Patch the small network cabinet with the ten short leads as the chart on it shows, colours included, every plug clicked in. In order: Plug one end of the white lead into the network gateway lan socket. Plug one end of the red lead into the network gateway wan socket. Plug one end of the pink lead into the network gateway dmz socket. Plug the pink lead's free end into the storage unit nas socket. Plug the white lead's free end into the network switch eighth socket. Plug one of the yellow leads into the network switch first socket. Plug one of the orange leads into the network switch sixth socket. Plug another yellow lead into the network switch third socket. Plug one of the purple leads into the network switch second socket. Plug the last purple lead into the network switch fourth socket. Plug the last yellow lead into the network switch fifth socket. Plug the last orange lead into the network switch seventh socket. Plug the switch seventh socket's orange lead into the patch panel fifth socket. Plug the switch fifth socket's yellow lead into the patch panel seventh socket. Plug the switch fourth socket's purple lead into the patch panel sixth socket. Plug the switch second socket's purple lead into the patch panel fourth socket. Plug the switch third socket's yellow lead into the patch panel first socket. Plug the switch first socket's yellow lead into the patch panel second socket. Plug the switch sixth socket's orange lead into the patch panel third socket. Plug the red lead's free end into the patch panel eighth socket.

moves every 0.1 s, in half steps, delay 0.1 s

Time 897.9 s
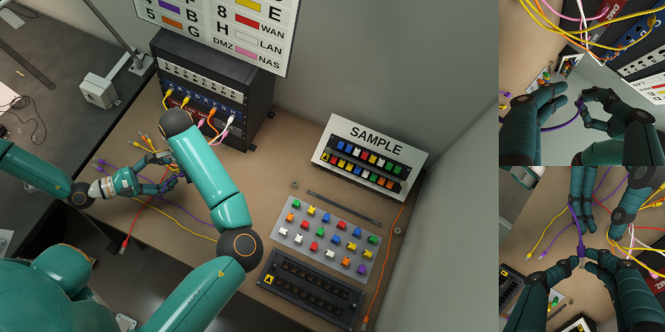C565 R472749363500600500469500595007t500488645i512512647m488511646e505701297 L459756366595500531484415550042t500530645i512471647m488471647e339721367

hold
hold
hold
L509492486502504499500t500495500i500505500m500505500
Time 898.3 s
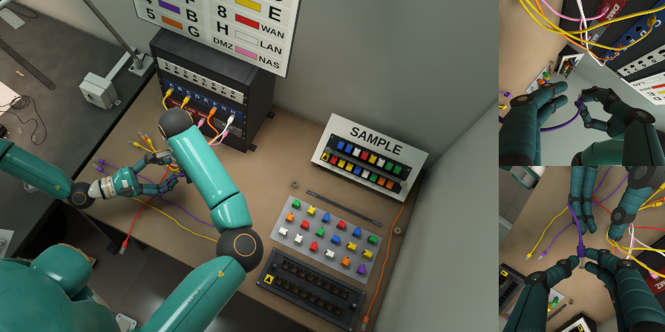C565 R472749363500600500469500595007t500488645i512512647m488511646e505701297 L459756366595500531484415550042t500530645i512471647m488471647e339721367

L516482474503506501500
Rt500510496i500492497m500495499 L522478468504506503500t500495500i500505500m500505500
L525480471504506503500t500496499i500504499m500503499
L530488484501506502500t500487496i500511497m500510497
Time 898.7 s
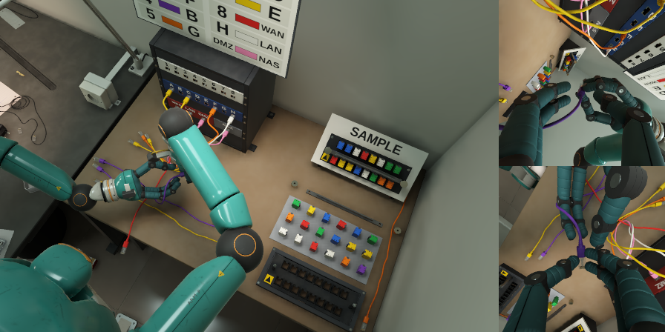C565 R472749363500600500469500595007t500488645i512512647m488512647e505701297 L462752360596501527487414549032t500525645i512476647m488476647e342720368

L534494500t500495499i500504499m500504499
Rm500493497 L522498504t500503501i500498501m500499501
Lm500495502
Lm500495502
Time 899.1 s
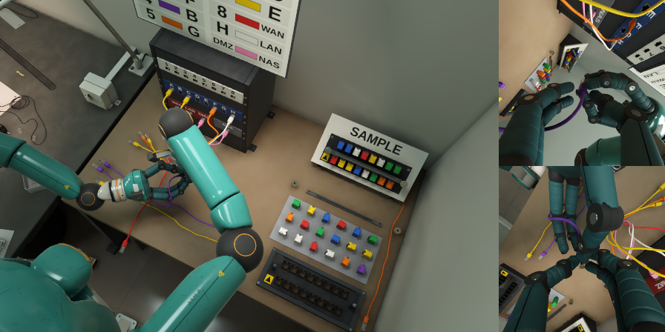C565 R472749363500600500469500595007t500488645i512512647m488512647e505701297 L468751359597501525488414549025t500521644i512480646m488479646e347719368

hold
hold
hold
hold
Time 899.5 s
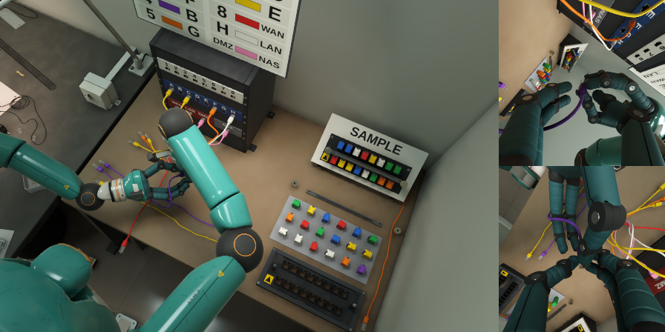C565 R472749363500600500469500595007t500488645i512512647m488511647e505701297 L468751359597501525488414549031t500524645i512477647m488476647e347719368

hold
hold
Lm500501499
Lt500498500i500503500m500495499
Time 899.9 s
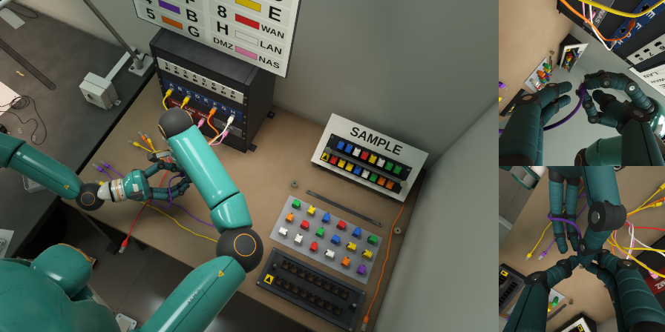C565 R472749363500600500469500595007t500488645i512512647m488511647e505701297 L468751359597501525488414549031t500524645i512477647m488476647e347719368

Lt500479497i500519495m500491499
Li500522491m500492500
Lt500483497i500522490
Lt500488497i500521489
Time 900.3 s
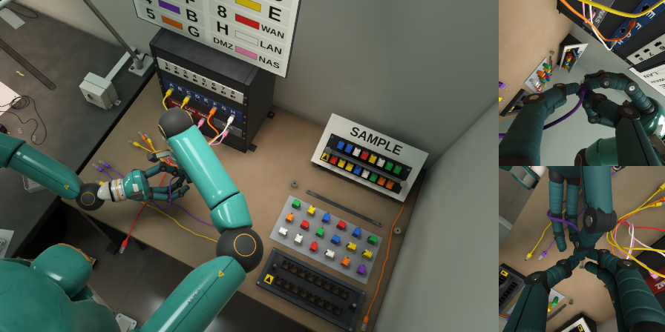C565 R472749363500600500469500595007t500488645i512512646m488512647e505701297 L468751359597501525488414549013t500510644i512490643m488468646e347719368

Lt500483494i500520489
Lt500477490
Lt500476489i500520488
Lt500478489i500522488
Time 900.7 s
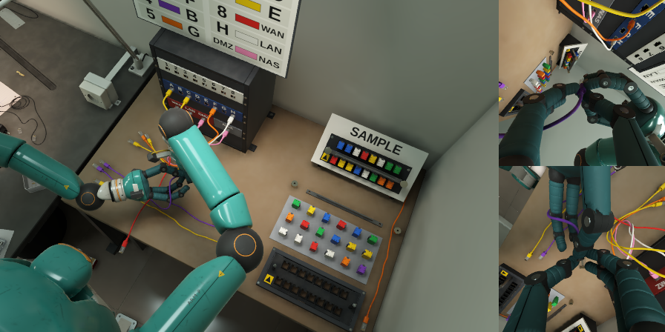C565 R472749363500600499469501595007t500488645i512511646m488511646e505701297 L468751359597501525488414549011t500506645i512488644m488468647e347719368

Lt500480490i500524487
L502502499t500481490
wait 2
Rt500507497i500495498m500496499
Rt500502500i500499500m500499500
Rt500499500i500501500m500501500
Rt500498500i500503500m500502500
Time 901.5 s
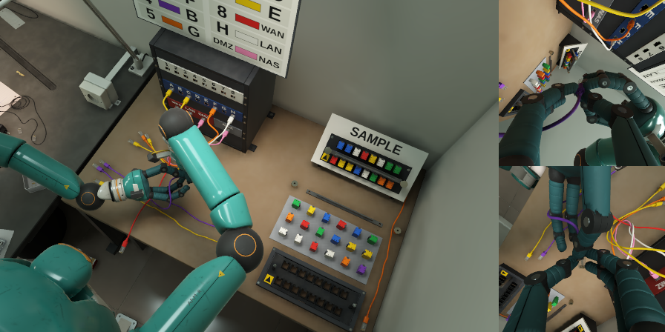C565 R472749363500600500469500595009t500486646i512512647m488512647e505701297 L468751359597501525488414549011t500505645i512487644m488468647e347719368

Rt500497499i500504500m500504500
Rt500495499i500506500m500506500
Rt500489499i500510500m500510500
Rt500491500i500508500
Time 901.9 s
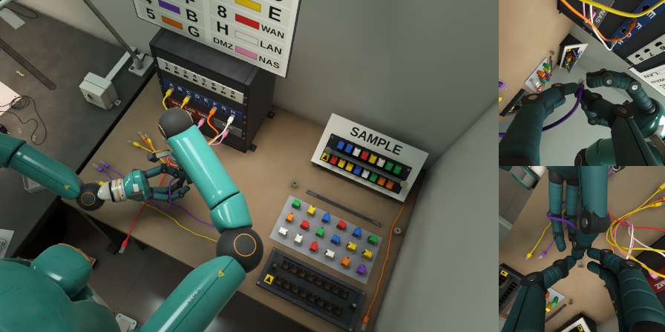C565 R472749363500600500469500595021t500480645i512518647m488518647e505701297 L468751359597501525488414549010t500505645i512487644m488468647e347719368

Rt500495500
hold
R500492500
R502464499
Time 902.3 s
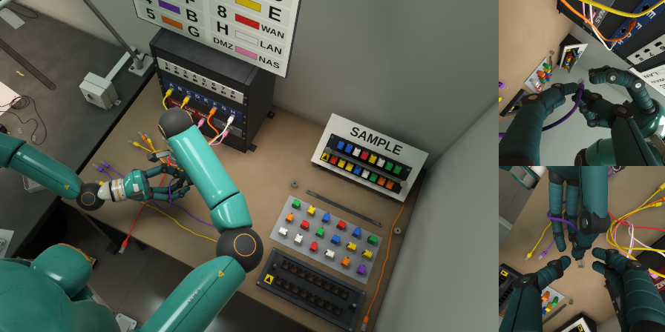C565 R472748363500600500469500595031t500475645i512523647m488523647e505701297 L468751359597501525488414549010t500505645i512487644m488468647e347719368

R512444493500504500500
R538454473500516500500
R563484453500528500500 L495498507498496501500
R576514442500534500500e562508433 L482492530496488505500e489478508
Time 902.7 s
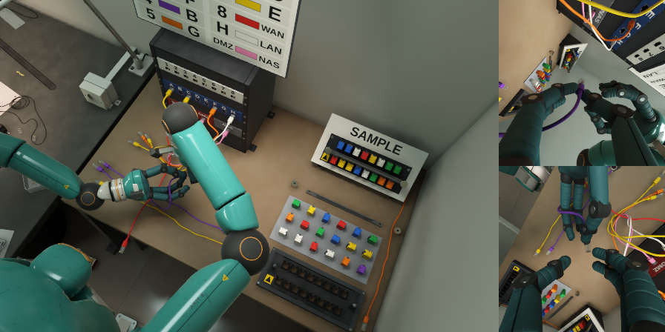C565 R479740357500600500480500598031t500475645i512523647m488523647e511697292 L467751360597502526488414550010t500505645i512487644m488468647e346719368

R572538439500536500500 L467482553495480507500e479464511
R559560440500536500500 L459476572491474509500e470456511
R546572442500536500500 L453472579489470508500e469452510
R544578443498536501500 L451472582489470508500e471450509
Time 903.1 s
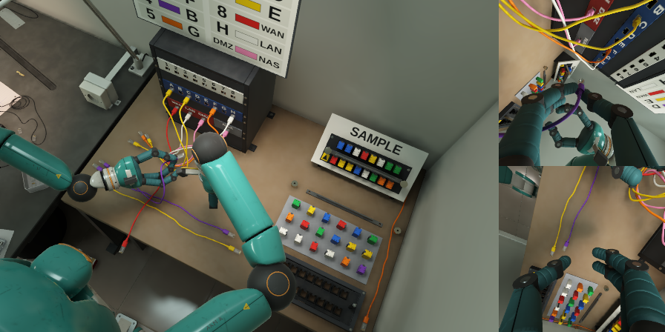C565 R493752344500600500508500600031t500475645i512523647m488523647e522703276 L459746375590509543484417553010t500505645i512487644m488468647e341710371

R544578443500536500500 L451474582489470510500
R541582445500536500500 L453474583489468510500
R535580455500532500500 L470476584489470510500
R518576475500522500500 L505486583491472509500
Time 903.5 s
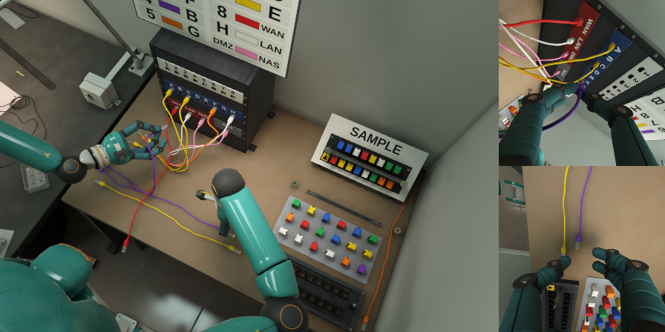C565 R502769333500600500533500594031t500475645i512523647m488523647e527710263 L449741393577520560478420555010t500505645i512487644m488468647e336700372

R507562492500512500500 L534492582492476506500e558478508
R502534499500506500500 L543498568496486505500
R500508500500502500500 L538498555
L527500538
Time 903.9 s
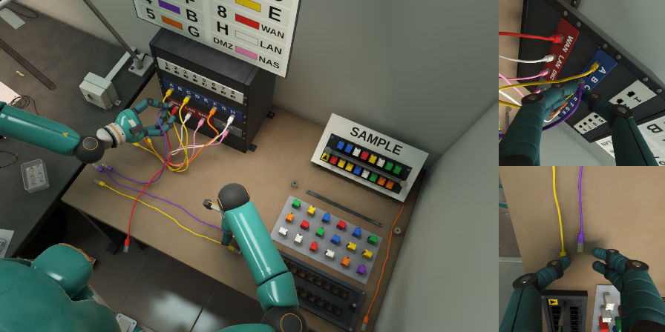C565 R503778332500600500539500592031t500475645i512523647m488523647e527715261 L457740409569525568474421555010t500505645i512487644m488468647e347697373

L518500525
L508500511
hold
hold
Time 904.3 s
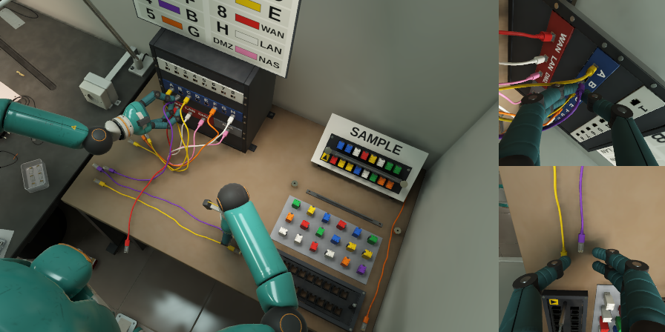C565 R502777332500600500539500592031t500475645i512523647m488523647e527714261 L459740412569525568474421555011t500505645i512487644m488467647e349697373

L500500500
R498506501500504500500t500505500i500495500m500495500 L504500503
R490522503500514500500 L506500508
R486536503500520500500i500496500 L508498511501502502500
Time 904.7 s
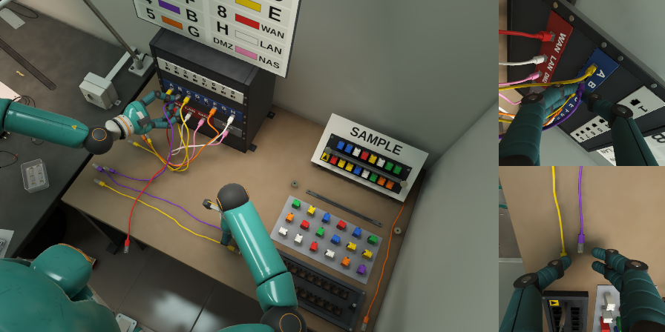C565 R502778332500600500541500591027t500477645i512521647m488521647e526715261 L459740412569525568474421555011t500505645i512487644m488467647e349697373

R488542502500516500500t500503499i500497499m500497499 L507498510
R494540501500508500500t500501500i500499500m500499500 L504498507
R497534499 L499498507
R500522500 L497496506
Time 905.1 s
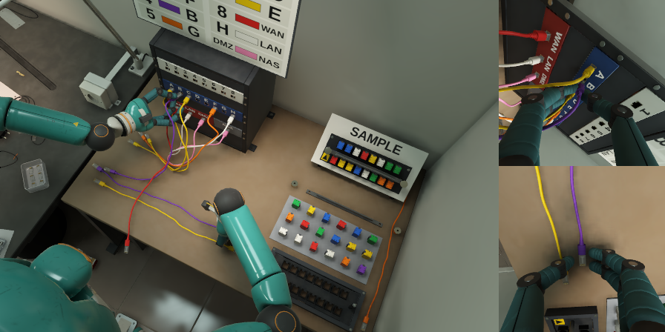C565 R500787332500600500550500587020t500480645i512518646m488518647e524720262 L460740414570525567476420555011t500505645i512487644m488466647e350697373

L497494506
Ri500501500m500501500 L496496505502496499500
L499500503510488493500
L504504500516482487500
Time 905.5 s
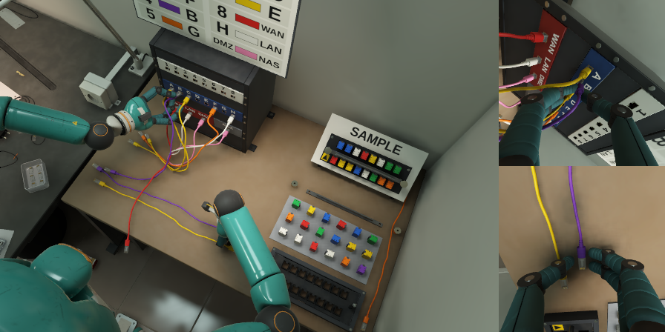C565 R500789332500600500550500587020t500480645i512518646m488518646e524721262 L460739415569524569474420554012t500504645i512486644m488464647e350697373

L509506500519480485500
L512508498521478484500
Ri500501501m500502501 L515510499524476485500
Ri500502501 L515508499521480489500m500502500
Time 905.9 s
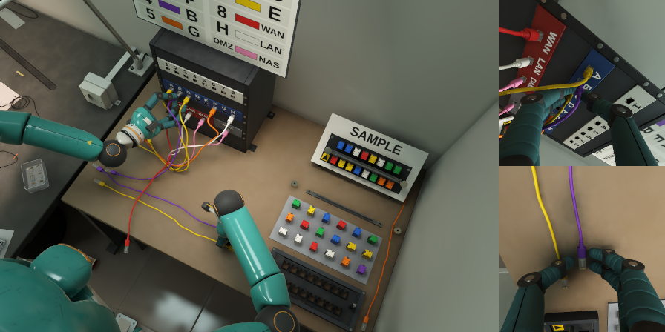C565 R500789332500600500550500587020t500481645i512518646m488518646e524721262 L461741415558507581458417537011t500504645i512486644m488467647e356707371

L509504500512488493500m500501500
hold
hold
L503500505
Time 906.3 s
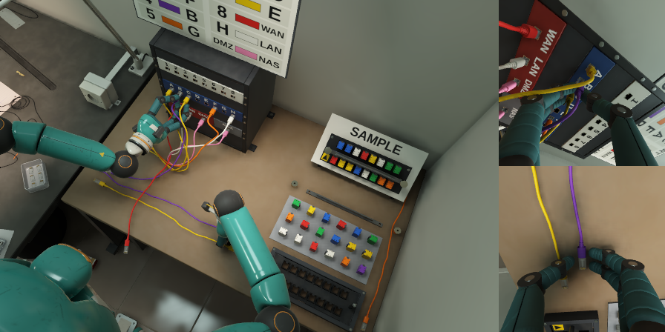C565 R500789332500600500550500587020t500481645i512518646m488518646e524721262 L462741414552498585453416527010t500504645i512486644m488467647e362714369

L505500509
L504498512502500499500
L504498512
Rm500502501
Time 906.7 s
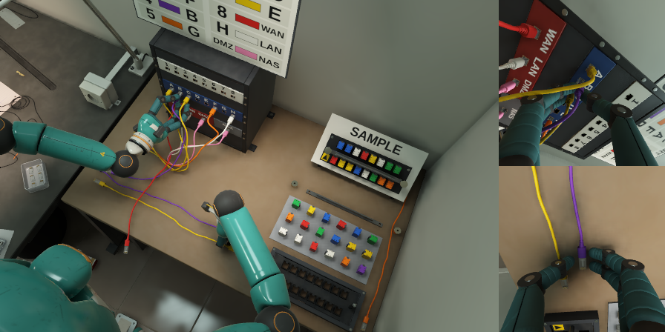C565 R500789332500600500550500587021t500481645i512518647m488518647e524721262 L462742415552498585452416527010t500504645i512486644m488467647e363714368

Ri500502501 L503498510
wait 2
Rt500504500i500495500m500495500 L503498514e504490503
R501502502 L505496518
Rt500504500i500494500m500494500 L505496522
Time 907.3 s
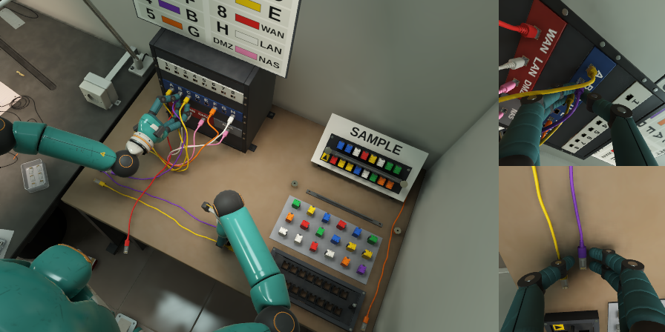C565 R500788332500600500550500587020t500481645i512518647m488518647e524721262 L463742415552498585452416527010t500504645i512486644m488467647e363713369

Rt500504500i500494500m500494500 L503496523
Rt500504500i500494500m500495500 L502496521
Rt500504500i500494500m500494500 L502496521
Rt500502499i500498499m500498499
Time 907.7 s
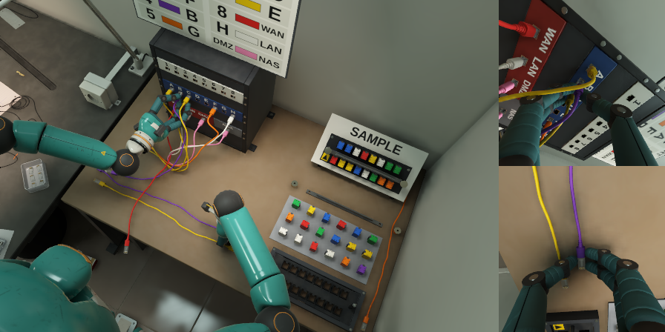C565 R500788332500600500550500587009t500486646i512512648m488511647e524721262 L463741415553498585453416528010t500503644i512485643m488467647e363713369

Rt500505498i500495498m500496498
Rt500509496i500493497m500494497
R501502502t500510496i500492497m500493497 L501498524
Rt500510496i500491497m500492497 L499498528
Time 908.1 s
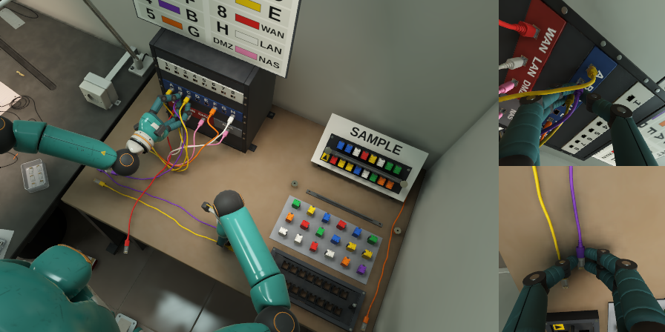C565 R500788332500600500550500587007t500486645i512511647m488511647e524721262 L463741415553499585453416528010t500503644i512485643m488467647e363713369

L501498531
L503498535
Rm500493497 L503498535
L503496535
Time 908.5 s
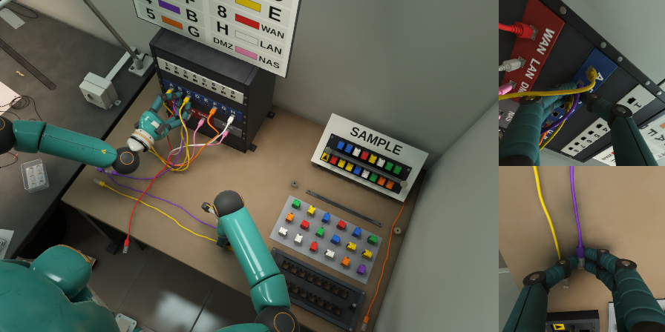C565 R500788332500600500550500587007t500487645i512511647m488510647e524721262 L463742417553498585453417528009t500502644i512485643m488467647e363713369

L502496538502498499500
L503498539
L503498537
L505498531
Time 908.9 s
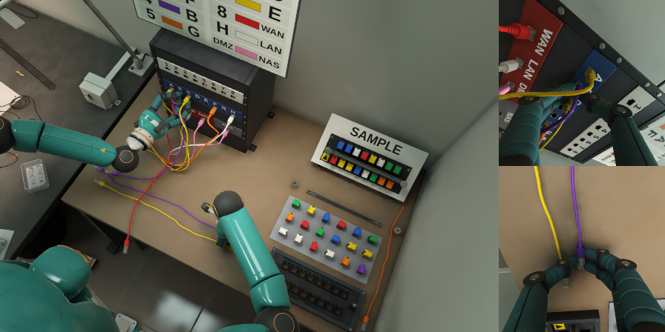C565 R500788332500600500550500587007t500487645i512511647m488510647e524721262 L463741417553499585453417528009t500502643i512484643m488467647e363713369

L503500514
L504500498m500502500
L503500492m500503500
L501500488
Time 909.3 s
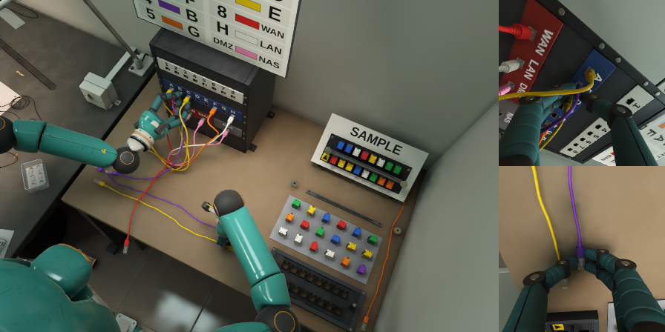C565 R500788332500600500550500587007t500486645i512510647m488510647e524721262 L463741417552498585452417527009t500502644i512485644m488467647e363713369

hold
hold
Lt500501499i500511501m500499499
Lt500514502
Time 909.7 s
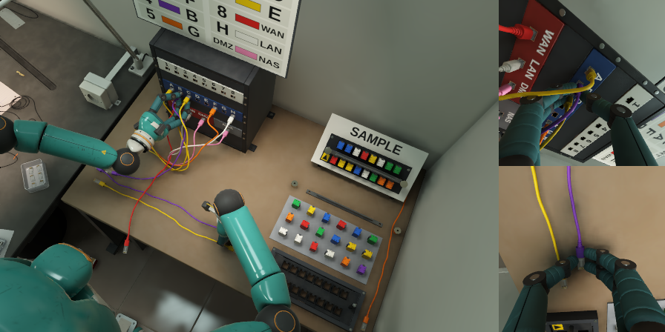C565 R500788332500600500550500587007t500486645i512510647m488510647e524721262 L463742416552498585452416527010t500503644i512485644m488468647e363714369

L501498493t500519502i500511501
Lt500518501i500511501m500499500
Lt500502501i500512500
Lt500491500i500515497m500500501
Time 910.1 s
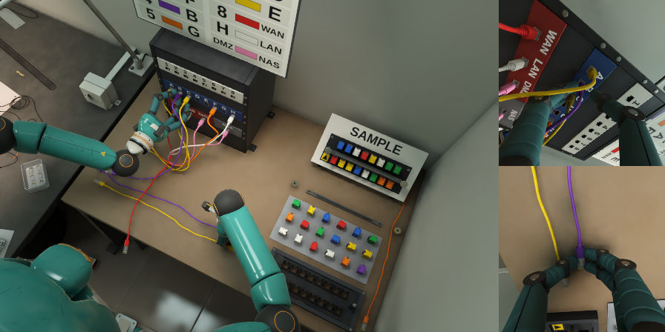C565 R500788332500600500550500587007t500486645i512511647m488510647e524721262 L462742415552498585452417527027t500522646i512488650m488467646e363714369

Lt500488499i500518492
Lt500492499i500514493
Lt500496499i500510494
Lt500495499i500507495
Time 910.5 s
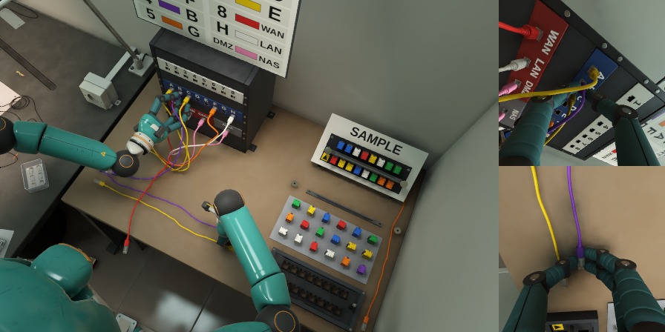C565 R500788332500600500550500587007t500486645i512511647m488510647e524721262 L463742415552498585452417528016t500512646i512491649m488467647e363714369

Lt500493498i500507495
Lt500493498i500508495
L502498499t500494498i500512494
L499504494499492503500i500517492
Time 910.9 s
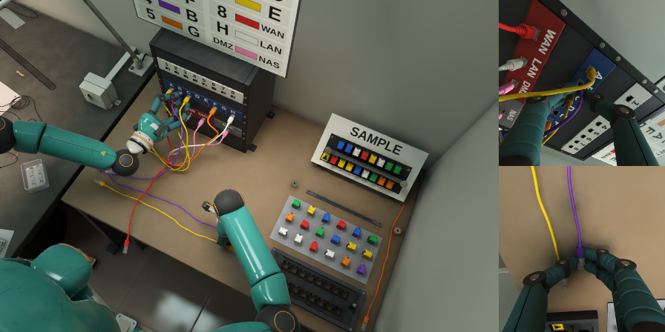C565 R500788332500600500550500587007t500486645i512511647m488510647e524721262 L462742415552498585452417527013t500507645i512487648m488467647e363714369

L495508487498486505500t500498498i500521490
L492508481498488505500
L491506478
L492504484
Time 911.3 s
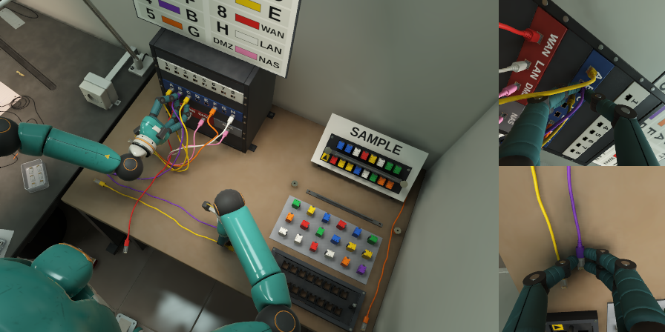C565 R500788332500600500550500587007t500486645i512510647m488510647e524721262 L462742414546500589452415524013t500510645i512492646m488467647e365715368

hold
L502502504
L504500512
L502500512
